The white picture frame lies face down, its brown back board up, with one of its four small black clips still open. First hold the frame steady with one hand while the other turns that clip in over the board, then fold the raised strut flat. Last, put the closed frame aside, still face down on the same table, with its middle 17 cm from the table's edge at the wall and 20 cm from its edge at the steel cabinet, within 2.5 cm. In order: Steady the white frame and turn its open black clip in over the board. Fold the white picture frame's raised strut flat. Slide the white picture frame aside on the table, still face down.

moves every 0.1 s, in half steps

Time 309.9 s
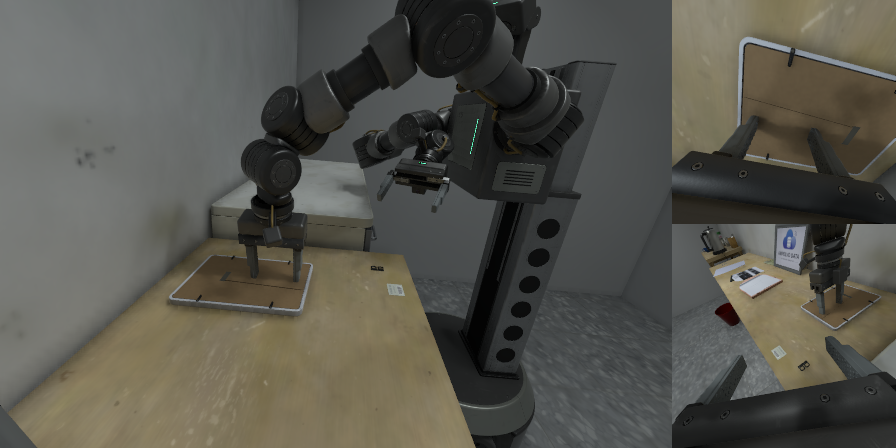C520 R540544407457547423413500549110e529529508 L476577378501599517400500504069e531472365

hold
hold
L498496501
L500482500500500500507
L509456499
L521432500500500500523
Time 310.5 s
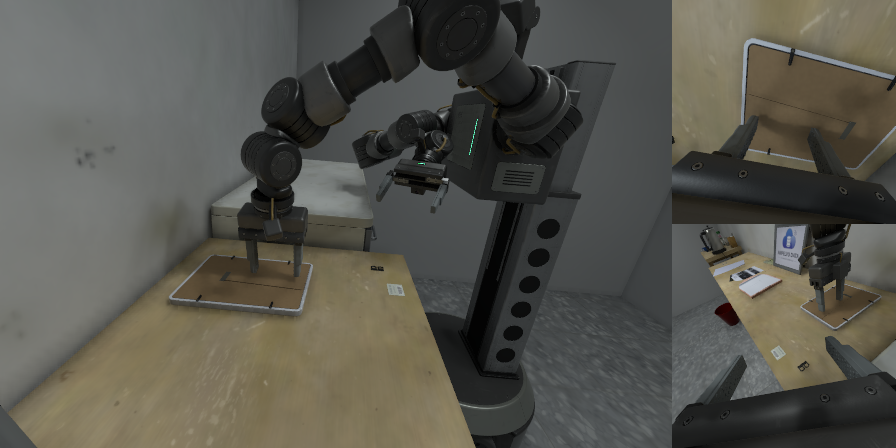C520 R539544407457547423413500549110e529528508 L477572378501599517400500504076e532469365

L540416497
L554412496500500500523
L558418496
L554428496500500500504
L540446497
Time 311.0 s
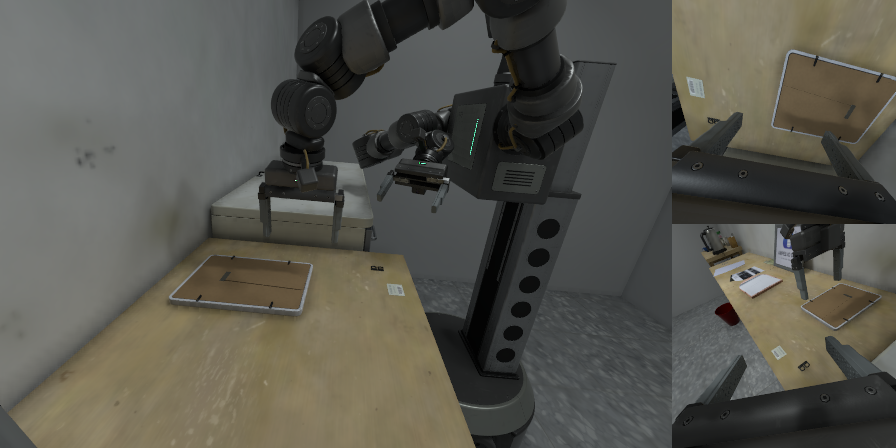C520 R539544407457547423413500549110e529528508 L489553377500599517400499504110e545454359

R498500501 L525464499
L513484499
hold
hold
hold
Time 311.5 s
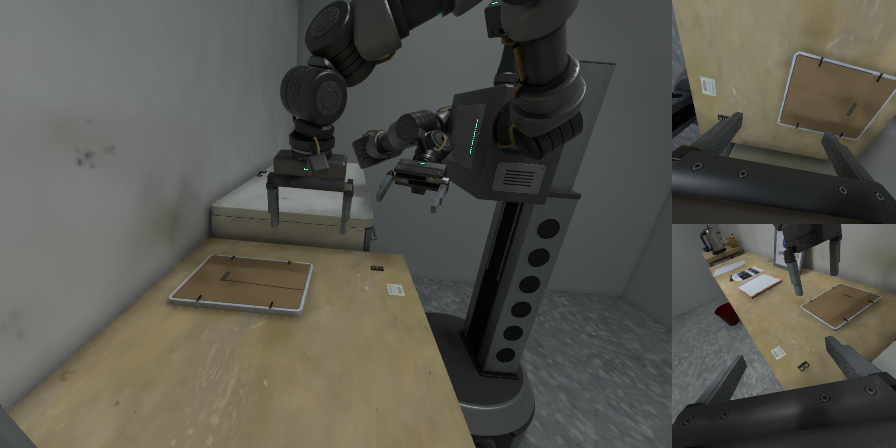C520 R539544407457547423413500549110e529528508 L491550376500599517400500504110e549451358

hold
hold
hold
hold
hold
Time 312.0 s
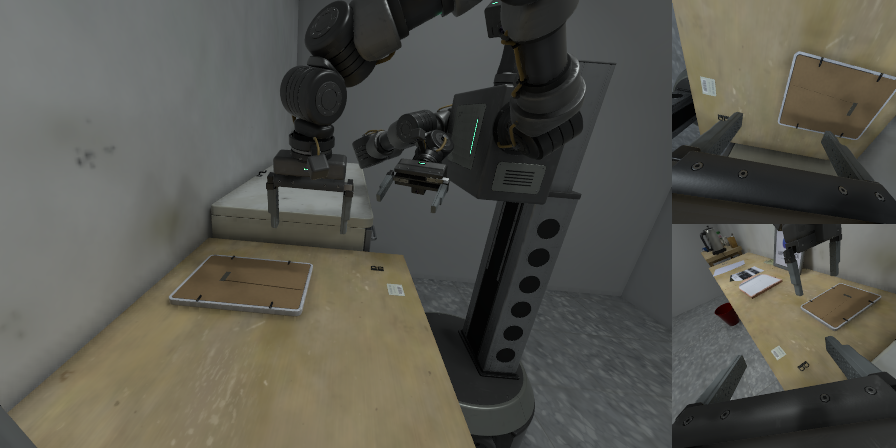C520 R539544407457547423413500549110e529528508 L491550376500599517400500504110e549451358

done
